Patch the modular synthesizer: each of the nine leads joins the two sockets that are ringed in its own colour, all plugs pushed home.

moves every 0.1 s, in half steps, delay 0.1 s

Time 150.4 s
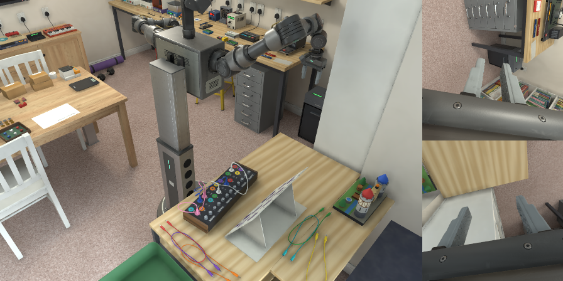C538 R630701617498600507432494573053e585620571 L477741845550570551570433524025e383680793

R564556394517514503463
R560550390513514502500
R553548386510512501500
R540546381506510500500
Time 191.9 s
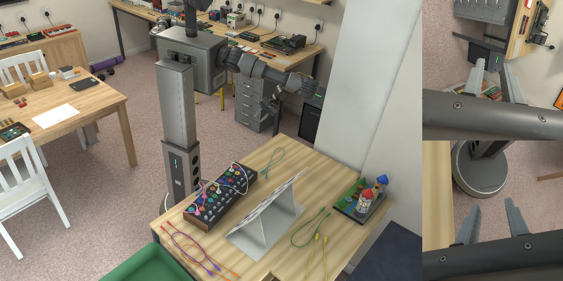C538 R572781652441581499432452556036e618694598 L514741825547564560551424541025e422686805

R514516369459544510500
R514516369458542508500
R512522370456542507500
R511534374459542507500
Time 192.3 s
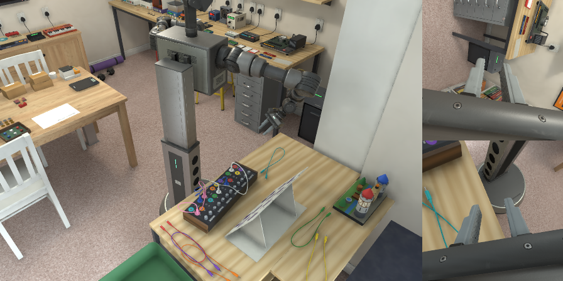C538 R575785624435575494458471586036e615684589 L514741825547564560551424541025e422686805

R509552384462538504500
R509570398466532503500
R508584422475524503500
R505588448483516500500
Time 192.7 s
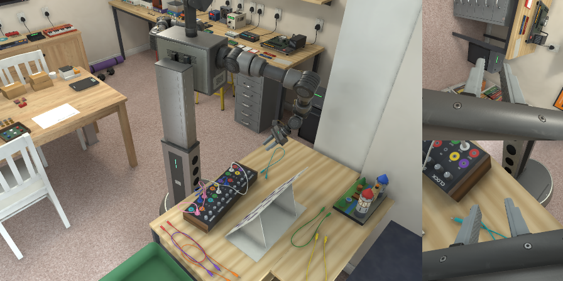C538 R577797601430571492483494598036e614690589 L514741825547564560551424541025e422686805

R502582470
R502568487496502499500
R501550496
R500534500
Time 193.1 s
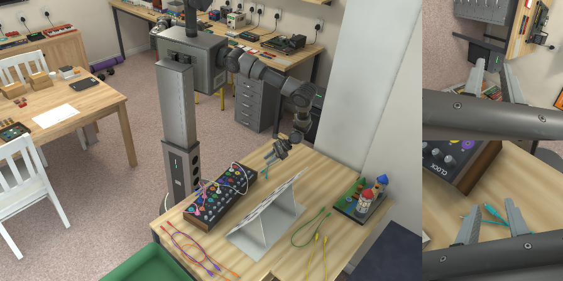C538 R578813595429570492489500599036e612703592 L514741825547564560551424541025e422686805

R500518500
hold
hold
hold
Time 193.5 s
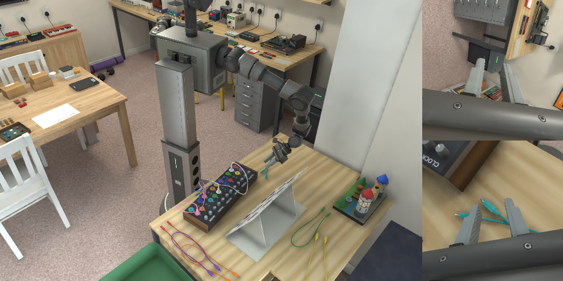C538 R578817595430571492488500599036e612705593 L514741825547564560551424541025e422686805

R494508497
R489516494
R484526493
R483530491
R486532494
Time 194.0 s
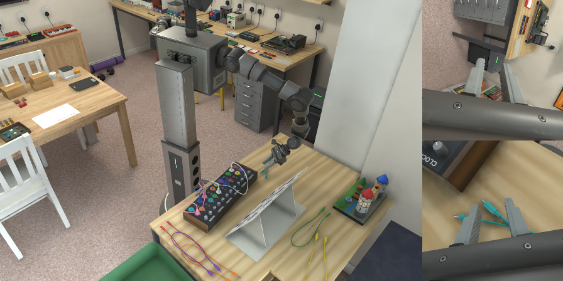C538 R575821594430571492488500599036e611710594 L514741825547564560551424541025e422686805

R492528497
R496522499
R497518500500500500464
R500510500
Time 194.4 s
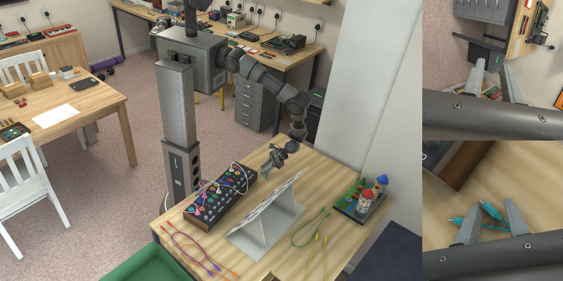C538 R574826593430571492488500599036e609714595 L514741826547564560551424541025e422686805

R500504500
hold
hold
hold
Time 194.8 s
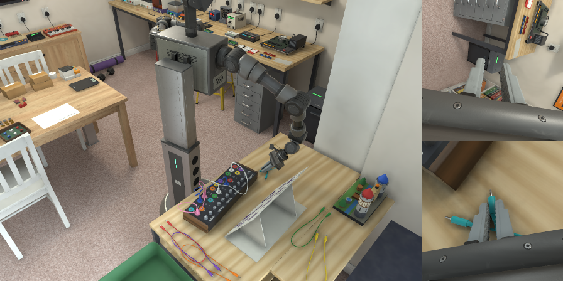C538 R574827593430571492488500599010e609715595 L514741826547564560551424541025e422686805

hold
hold
R500488500
R500472500
R499448499
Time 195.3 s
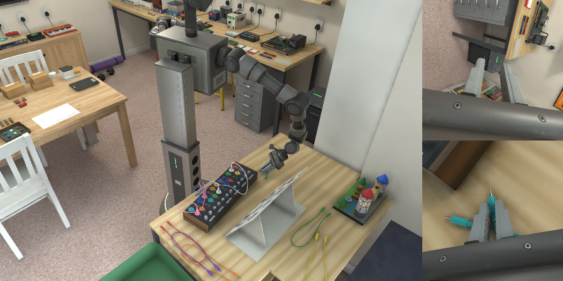C538 R574824593430571492488500599010e610712594 L514741825547564560551424541025e422686805

R499428499
R500404500
R500386500
R500374500
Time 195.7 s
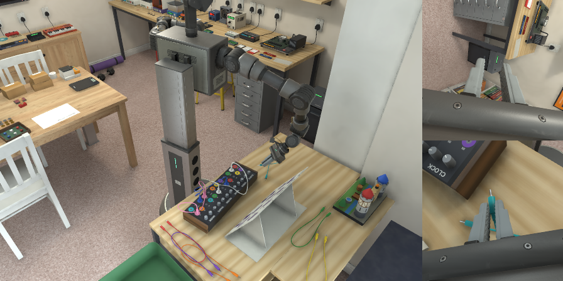C538 R574808593430571492488500599010e613694588 L514741825547564560551424541025e422686805

R499368499
R500370500
R499382499e485392482
R499402501
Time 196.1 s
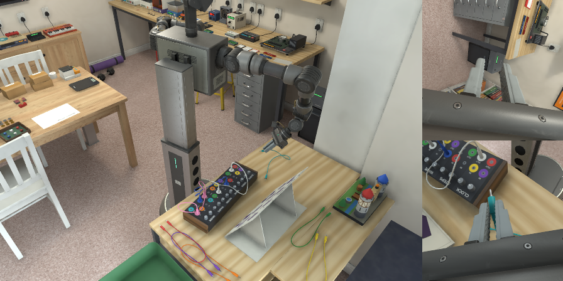C538 R574782593430571491488500599010e612668585 L514741825547564560551424541025e422686805

R499424501
R499446499
R500464500
hold
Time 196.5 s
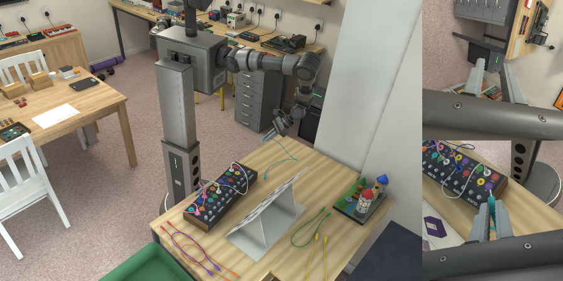C538 R573767593430571492488500599010e609657583 L514741826547564560551424541025e422686805

R500494500
hold
hold
hold
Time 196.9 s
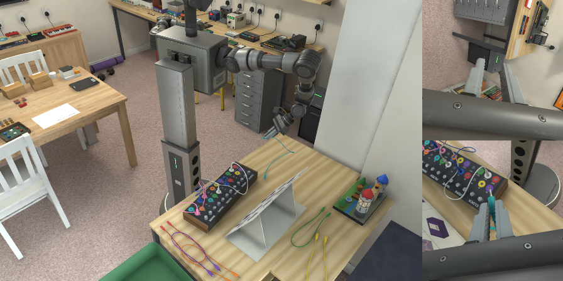C538 R574766593430571492488500599010e609656583 L514741825547564560551424541025e422685805

hold
hold
hold
B500500497
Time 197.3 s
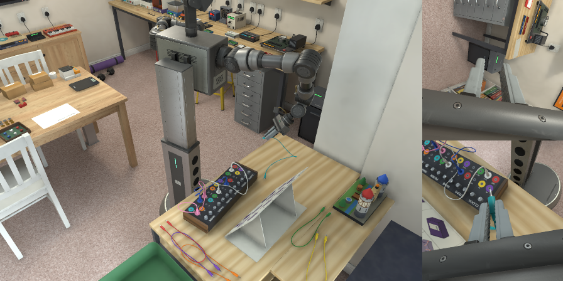C538 R574766593430571492488500599010e609656583 L514741826547564560551424541025e422685805

B500500486
B500500468
R500502497 L503498497 B500500453
B500500448
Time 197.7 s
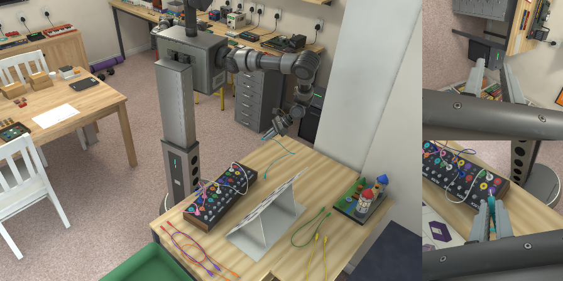C538 R569766587429571496495500600010e602656571 L524741823551564557553424538025e435685809

R501502496 L504498496 B500500456
B501500472
L496502504
R499496507 L491502508
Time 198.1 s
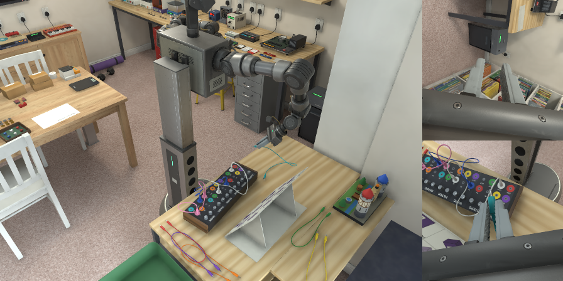C538 R560766575429571505506500600010e593656560 L543740814557564551557424531025e449685811

L496502507
hold
hold
hold
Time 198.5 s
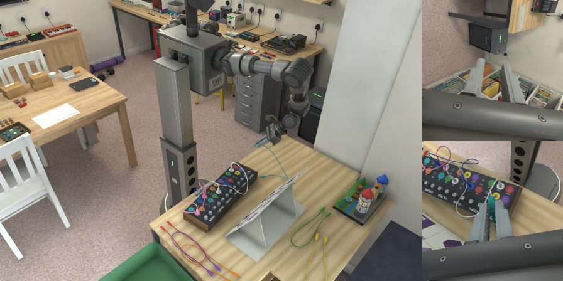C538 R561766577429571504506500600010e593656560 L542741816557564551557424532025e448685811

hold
hold
hold
hold
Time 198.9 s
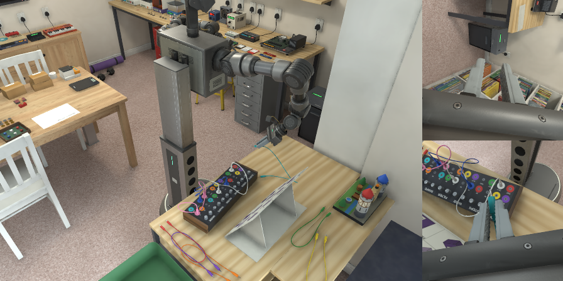C538 R561766577429571504506500600010e593656560 L542741816557564551557424532025e448685811

hold
hold
hold
hold
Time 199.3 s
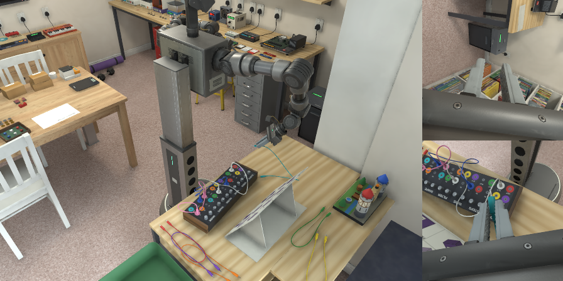C538 R561766576429571504506500600010e593656560 L543741815557564551557424532025e448685811

hold
hold
hold
hold
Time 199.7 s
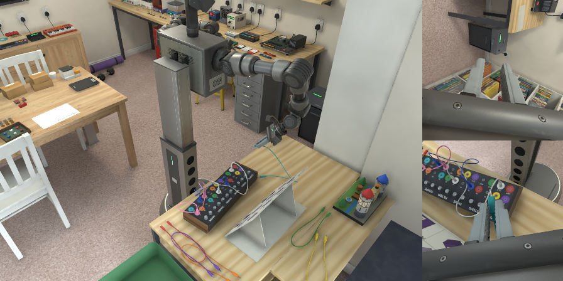C538 R561766576429571504506500600010e593656560 L542741816557564551557424532025e448685811

hold
hold
hold
hold
R486500491500498500500
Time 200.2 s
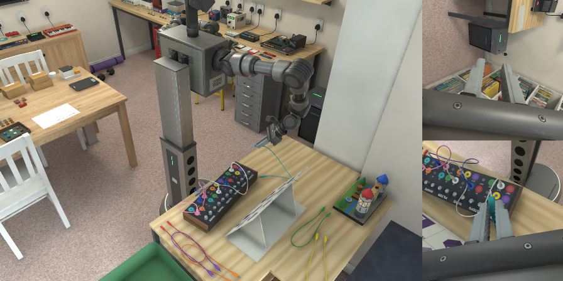C538 R561766576429571504506500600010e593656560 L542741816557564551557424532025e448685811

R470500479503494500500
R454500461506484500500
R438498446508472500500
R430498434513458504500
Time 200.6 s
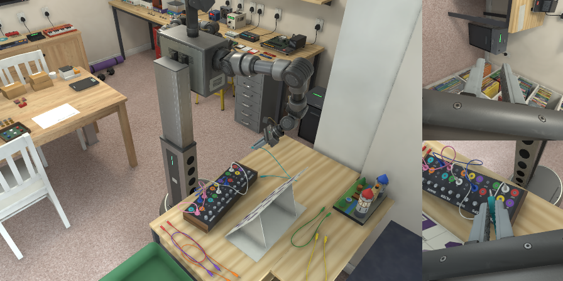C538 R554766571429570500497497600010e593655560 L542741816557564551557424532025e448685811

R430498429518446507500
R434498427520438511500
R440498427520438514500
R445500427521438516500
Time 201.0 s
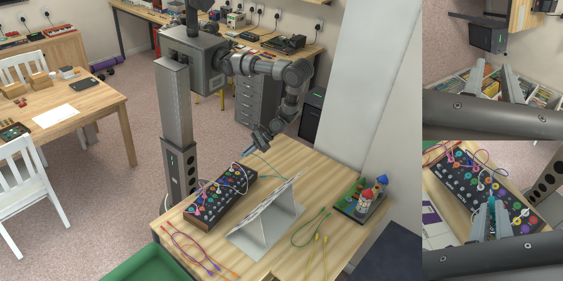C538 R538766554429567478456481588010e595658561 L542741816557564551557424532025e448685811

R452504426523438517500
R467510423521440521500
R481516421521442524500
R492520421521442527500
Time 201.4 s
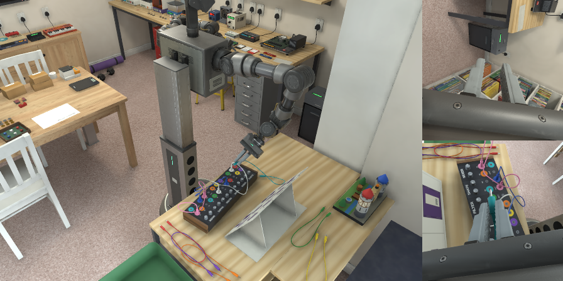C538 R531767540432562461430463561010e596667561 L542741816557564551557424532025e448685811

R501522424522444528500
R506522429524444530500
R509522432522444531500
R512522435521446533500
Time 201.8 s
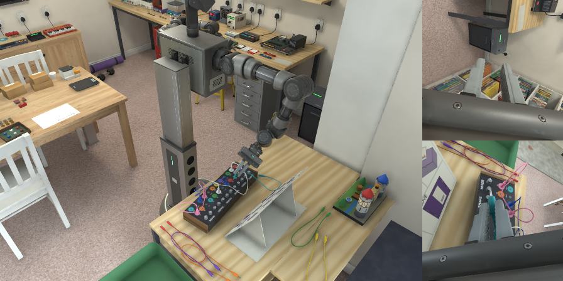C538 R531772524439557444423440522010e596677560 L542741815557564551557424532025e448685811

R515522438521446533500
R519524442522446534500
R519526445522448537500
R519524448521448538500
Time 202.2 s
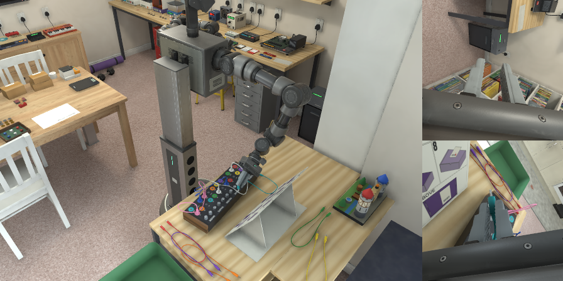C538 R535778510451552430444420480010e595685560 L542741816557564551557424532025e448685811

R519524451520448540500
R516526456520450540500
R510524462520450540500
R494518477520450540500
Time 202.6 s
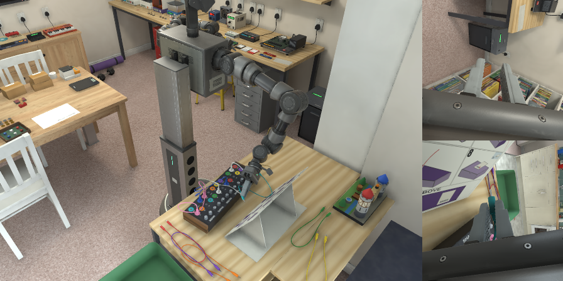C538 R538782501462550422476414456010e593693560 L542741816557564551557424532025e448685811

R477512494520450540500
R467506510518452541500
R466502517518452544500
R466502522517452543500e490536504
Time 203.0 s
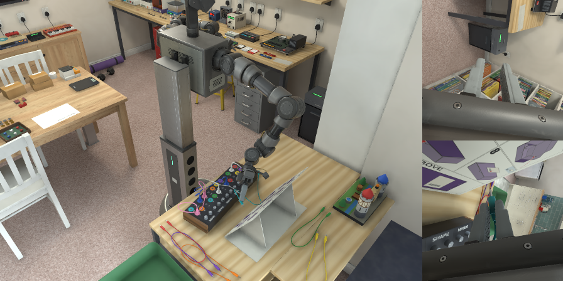C538 R533785500476552418520420444010e591699559 L542741815557564551557424532025e448685811

R466504525518450541500
R466506531518452541500
R463506531517452543500
R462508535517450543500
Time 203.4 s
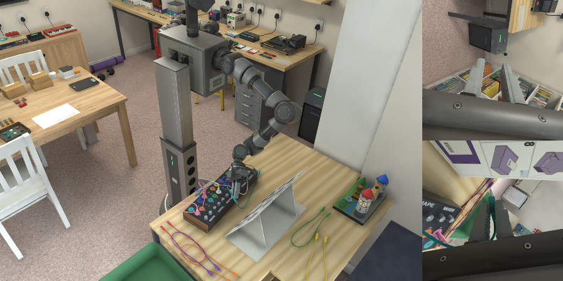C538 R526786506488557418562440449010e588707560 L542741816557564551557424532025e448685811

R462508538517450543500
R462510541515450541500
R460512545515450541500
R457516548517450540500
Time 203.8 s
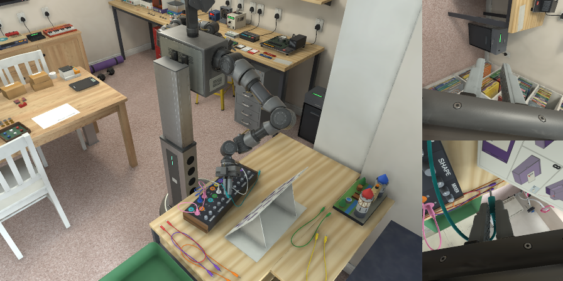C538 R517788515500565424593472476010e583718561 L542741816557564551557424532025e448685811

R452518551517450540500
R445528549515454535500
R437536545513460530500
R446546534508474517500
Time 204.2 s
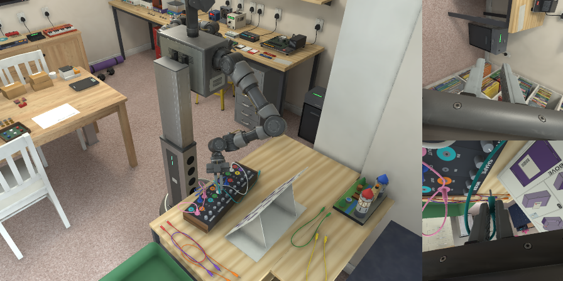C538 R507793525506573432600497505010e573732564 L543741816557564551557424532025e448685811

R459548518504488507500
R476544510
R489534506
R497518503
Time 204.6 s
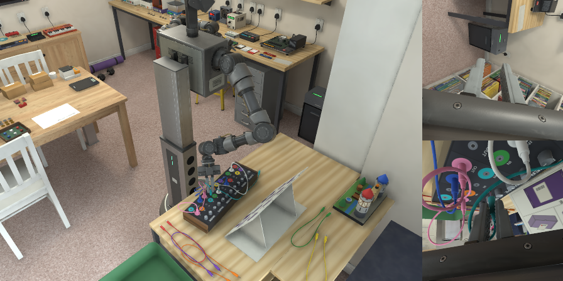C538 R500803528508575435599502514010e565738566 L542741815557564551557424532025e448685811

hold
R500502500
hold
hold
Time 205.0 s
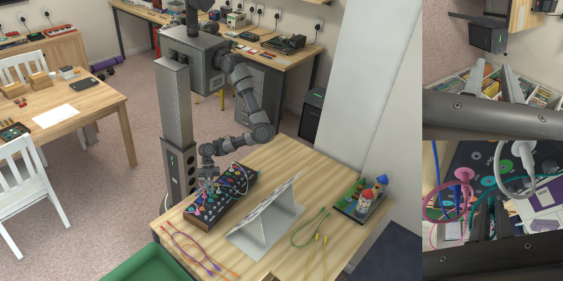C538 R499804528507575435599502513010e565739566 L542741816557564551557424532025e448685811

hold
hold
R497506503496500501500
R497512503492500500500
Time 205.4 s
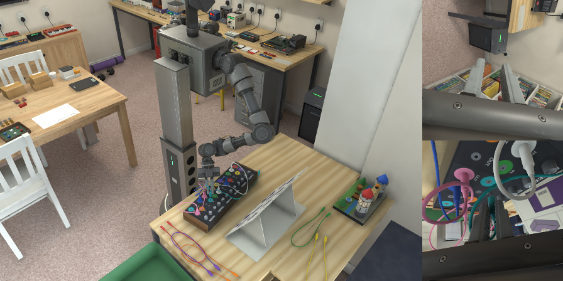C538 R499804529507575434599502513010e564737565 L542741816557564551557424532025e448685811

R500512497
R501512499
R501514504
R501510501
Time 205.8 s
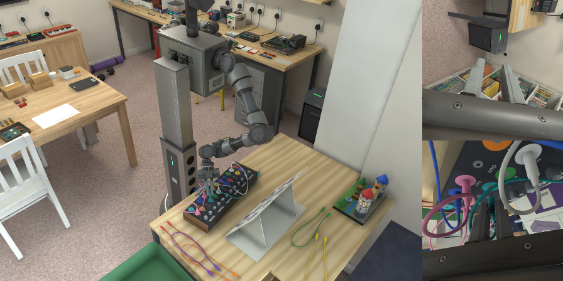C538 R499807528508573432599502513010e562736562 L542741815557564551557424532025e448685811

R500510500
R499508499
hold
hold
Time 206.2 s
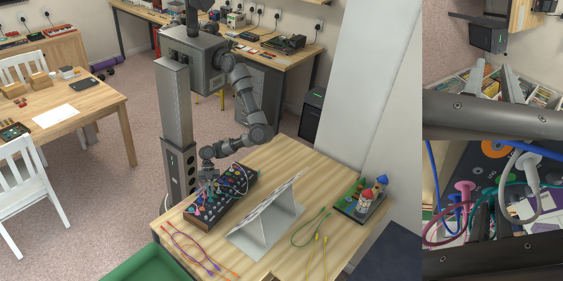C538 R499808528508573432599502513010e562737563 L542741816557564551557424532025e448685811

hold
R500510500
R500518500
R500524500e500510508
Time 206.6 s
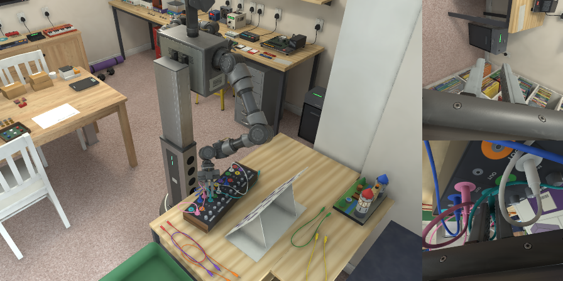C538 R499809528508573432599502513010e562738564 L542741816557564551557424532025e448685811

R499524501e500510508
R499526501
R499528504
R500524503
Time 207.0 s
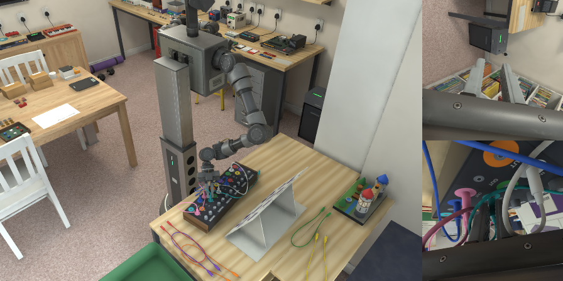C538 R499811528508572431599502514010e561738563 L542741816557565551557424532025e448686811

R500516503
R500506503
R500498503
R500496503
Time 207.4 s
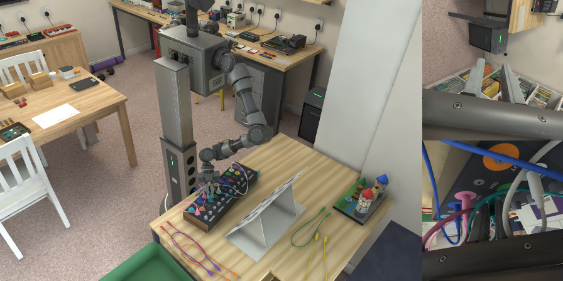C538 R499812528508572431599502513010e561738563 L542741816557564551557424532025e448686811

hold
hold
hold
hold
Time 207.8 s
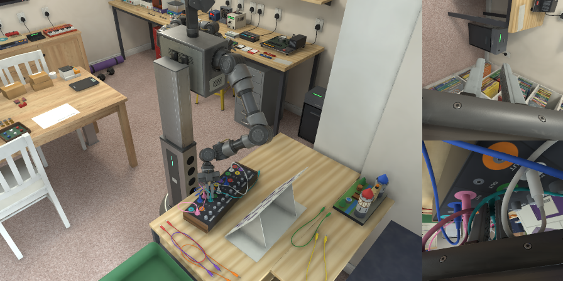C538 R500812528507573432599502513010e562739564 L542741815557564551557424532025e448685811

R500496503500500500515
hold
hold
hold
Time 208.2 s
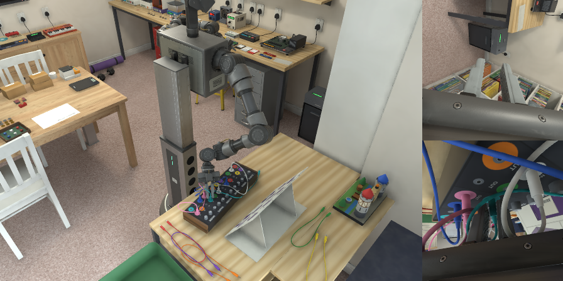C538 R500811529508573432599502513024e562738564 L542741816557564551557424532025e448685811

hold
hold
hold
hold
